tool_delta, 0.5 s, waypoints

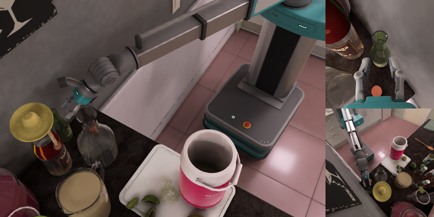R -332 837 586, -71 61 -34, -44 -2 90, 33. Camera 980, -1 82 58, 100 1 0

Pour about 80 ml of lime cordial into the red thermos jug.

R521500523500502500500
